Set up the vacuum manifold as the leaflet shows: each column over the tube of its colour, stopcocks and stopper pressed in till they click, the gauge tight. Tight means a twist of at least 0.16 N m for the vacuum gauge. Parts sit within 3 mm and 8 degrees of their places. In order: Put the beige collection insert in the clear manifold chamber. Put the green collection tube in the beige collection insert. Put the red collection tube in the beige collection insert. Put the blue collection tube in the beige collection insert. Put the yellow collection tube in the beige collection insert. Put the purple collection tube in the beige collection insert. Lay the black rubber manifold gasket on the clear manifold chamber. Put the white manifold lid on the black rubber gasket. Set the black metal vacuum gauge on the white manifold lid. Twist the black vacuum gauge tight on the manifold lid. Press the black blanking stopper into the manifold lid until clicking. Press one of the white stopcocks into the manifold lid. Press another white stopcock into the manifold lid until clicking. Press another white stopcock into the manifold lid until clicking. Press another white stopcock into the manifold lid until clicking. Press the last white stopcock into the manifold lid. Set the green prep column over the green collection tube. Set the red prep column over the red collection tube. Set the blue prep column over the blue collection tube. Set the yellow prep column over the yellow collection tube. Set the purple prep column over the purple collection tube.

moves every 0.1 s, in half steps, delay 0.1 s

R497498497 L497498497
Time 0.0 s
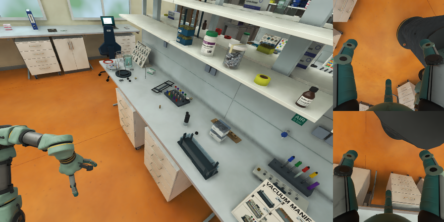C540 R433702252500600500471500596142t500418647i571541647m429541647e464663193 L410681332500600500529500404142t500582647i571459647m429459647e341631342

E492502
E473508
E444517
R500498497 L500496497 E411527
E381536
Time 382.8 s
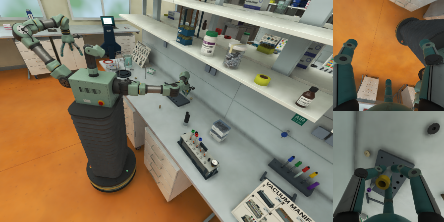C540 R573710566527595517411531468013t500486645i513507646m487507646e528654489 L309632571500600500600500491142t500582647i571459647m429459647e272583512

R525470345497530505500
R522470346497530505500e487492395
R520470345497532505500e480492399
R517470346497532505500e476494404
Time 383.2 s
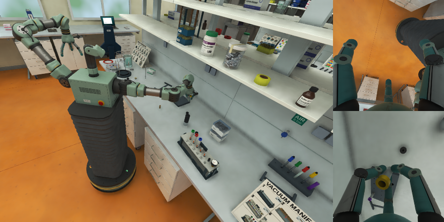C540 R578705539526596511405528485013t500486645i513507646m487507646e525652470 L309632571500600500600500491142t500582647i571459647m429459647e272583512

R517470346498532504500e473488409
R516472345496532503500e471488414
R514472344496532503500e465486416
R511470345496532503500e464486423
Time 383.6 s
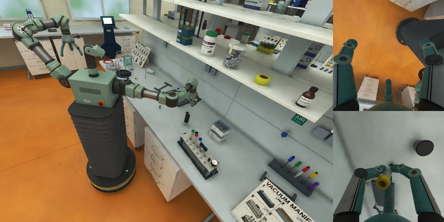C540 R582701512525597505403525504013t500486645i513507646m487507646e520650454 L309632571500600500600500491142t500582647i571459647m429459647e272583512

R509470344498532504500i488494494m512496494e461486425
R507470345499532502500e464482433
R505472344497532501500e460480436
R505472344496532500500e459480442
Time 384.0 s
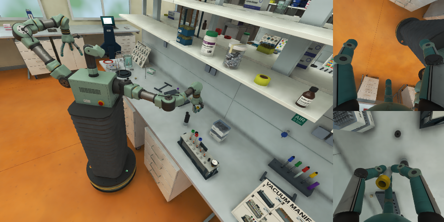C540 R584696484524597499405524522013t500486645i513507646m487508646e513648441 L309632571500600500600500491142t500582647i571459647m429459647e272583512

R502470345496532500500e459482447
R500470344496532498500
R499470343498532499500
R496472344496532498500
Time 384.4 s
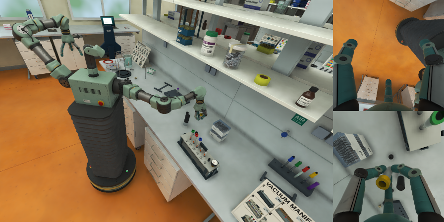C540 R584691457524597493412525540013t500486645i513508646m487508646e506644432 L309631571500600500600500491142t500582647i571459647m429459647e272582512

R495472346496530498500e474486472
R495474351497530496500
R494476357497530496500
R494482366497528496500
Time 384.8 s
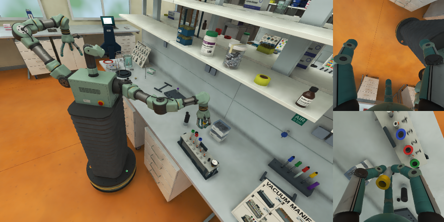C540 R584687430523597487421526555013t500486645i513508646m487508646e502641427 L309632571500600500600500491142t500582647i571459647m429459647e272582512

R494486379496524498500
R496498404496520498500
R497516438
R498540468497506496500
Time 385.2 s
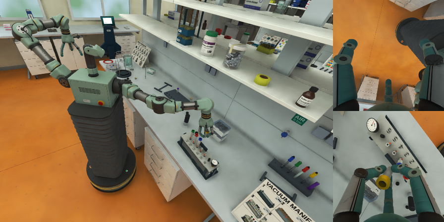C540 R583686409521596483430527566013t500486645i513508646m487508646e502641428 L309631571500600500600500491142t500582647i571459647m429459647e272582512

R497564488
R497572496e496556485
R498564499
R498542499
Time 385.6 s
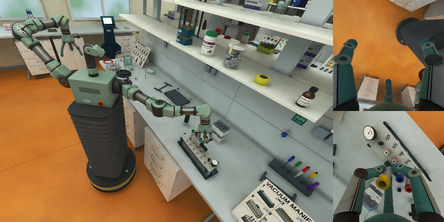C540 R584697407522596482431529567013t500486645i513508646m487508646e501649425 L309632571500600500600500491142t500582647i571459647m429459647e272583512

R497520501
hold
hold
hold
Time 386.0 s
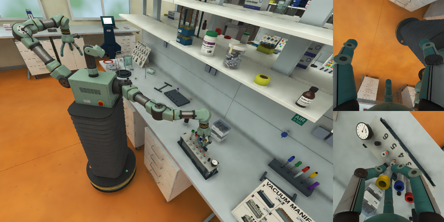C540 R584701407522596482431529567013t500486645i513508646m487508646e501651425 L309631571500600500600500491142t500582647i571459647m429459647e272583512

hold
R498496499
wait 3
R497498501
hold
hold
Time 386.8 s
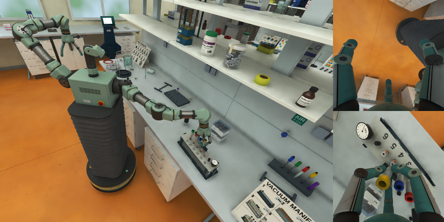C540 R584701407522596482431529567013t500486645i513508646m487508646e501651425 L309632571500600500600500491142t500582647i571459647m429459647e272583512

R498496499t500506498i487494493m512495494
R498498499
R501504498503500499500
R502512496505502498500
R499516497
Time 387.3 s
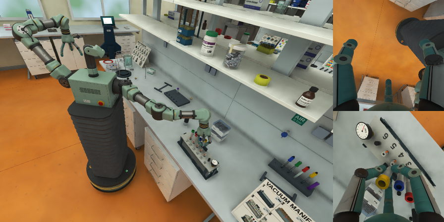C540 R584702407523596482431529567013t500486646i513508646m487508646e501652425 L309632571500600500600500491142t500582647i571459647m429459647e272583512

R498518499503500499500
R498522499
R498524499
R498522499
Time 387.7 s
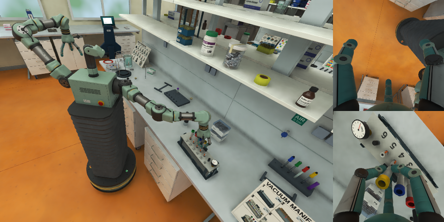C540 R584706407523596484432528568013t500486646i513508646m487508646e501655425 L309631571500600500600500491142t500582647i571459647m429459647e272583512

R498518499
hold
hold
hold
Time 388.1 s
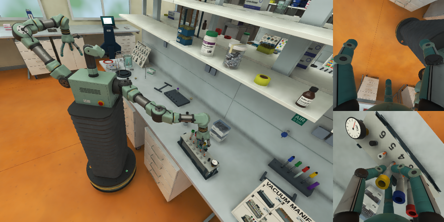C540 R584709407523596484432528568013t500486646i513508646m487508646e501656425 L309631571500600500600500491142t500582647i571459647m429459647e272583512

hold
Rt500503499i493497497m506498498
Rt500499500i499500500m501500500
Rt500499500i501501500m499501500
Rt500497500i502501500m498501500
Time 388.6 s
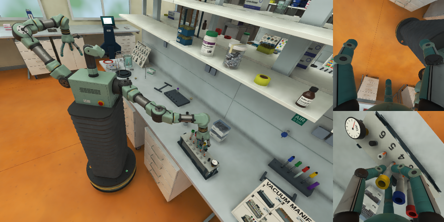C540 R584709407523596484432528568016t500485646i514508646m486508646e501656425 L309631571500600500600500491142t500582647i571459647m429459647e272583512

Rt500496499i503502499m497502499
Rt500494500i505503500m495503500
Rt500495500
Rt500496501
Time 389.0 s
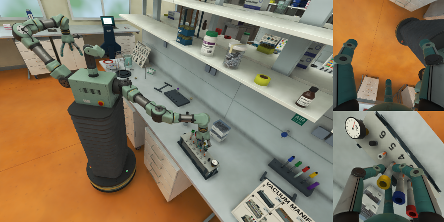C540 R584709407523596484432528568025t500479646i518511646m482511646e501656425 L309631571500600500600500491142t500582647i571459647m429459647e272583512

Ri502501500
Rm499500500
R496490500
R496474500
R498450499
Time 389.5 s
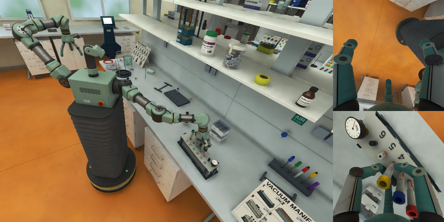C540 R584709407523596484432528568030t500477647i520512646m480512646e501655425 L309631571500600500600500491142t500582647i571459647m429459647e272583512

R498426499
R497414501
R497412501
R496428513502498501500
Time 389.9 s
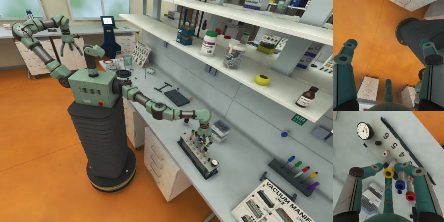C540 R584697407523596484432528568030t500477647i520512646m480512646e501646426 L309631571500600500600500491142t500582647i571459647m429459647e272583512

R495452533502494501500e499478502
R491476564502486501500
R486494593502480501500
R480502617501474503500
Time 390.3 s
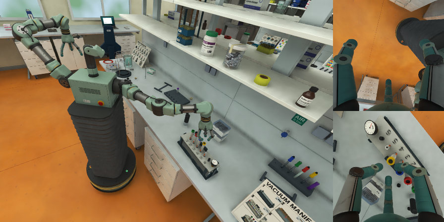C540 R583689414523596486428527564031t500477647i520512646m480512646e500644425 L309632571500600500600500491142t500582647i571459647m429459647e272583512

R480510633503472504500
R478512641504470502500e506516501
R479516648504468502500e512524508
R479516652504468502500
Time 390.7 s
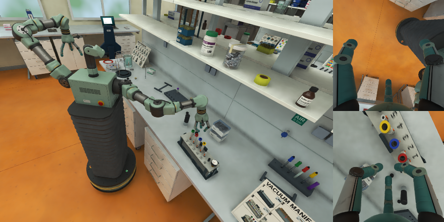C540 R580691437524597491418525551031t500477647i520512646m480512646e500646424 L309632571500600500600500491142t500582647i571459647m429459647e272582512

R478518654504468502500
R476518653504468502500
R477518651503466499500e538518541
R477516651503466499500t500499500i501500500m499501500e540520546
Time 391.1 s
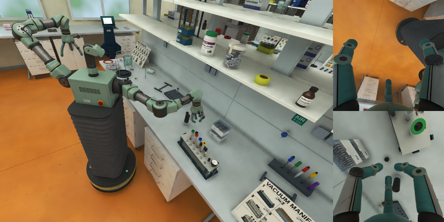C540 R577695465525597497409524535031t500477647i520512646m480512646e505648430 L309632571500600500600500491142t500582647i571459647m429459647e272582512

R476518653503466499500e546526556
R476516653503468499500
R477516651504468497500
R477518651504468497500
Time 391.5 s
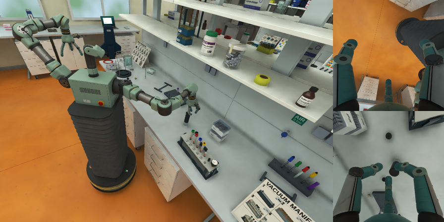C540 R573698492525597503404525516032t500476647i521512646m479512646e513651440 L309631571500600500600500491142t500582647i571459647m429459647e272582512

R477516651504466497500e545516580
R477516651502466496500
R477516651503466495500
R479516652503468495500
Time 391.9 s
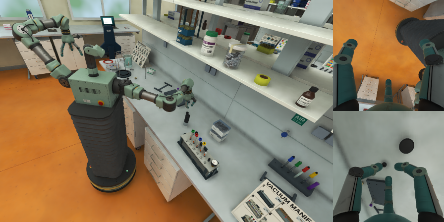C540 R570702520526596509404526496032t500476647i521512646m479512646e521653456 L309632571500600500600500491142t500582647i571459647m429459647e272583512

R477518651503468495500
R477518651503468495500
R477516651504468493500
R478516650502468492500t500499500m499500500
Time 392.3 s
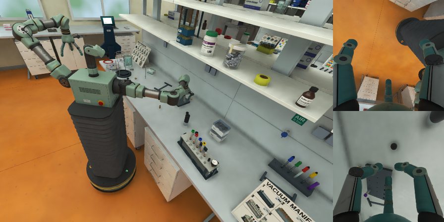C540 R566706547526595515407529478032t500476647i521512646m479512646e526653475 L309632571500600500600500491142t500582647i571459647m429459647e272583512

R478516650502468492500
R477516651503468490500
R477516651503468490500
R477516651503468490500e488506630
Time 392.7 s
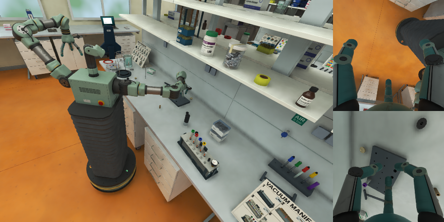C540 R563709575527594521415534460034t500475647i521512646m478512646e527655497 L309632571500600500600500491142t500582647i571459647m429459647e272583512

R477518647503470490500e479506634
R479516643503470490500e468508634
R480518637503472490500e460510632
R480522628503474490500i501501500e452516630
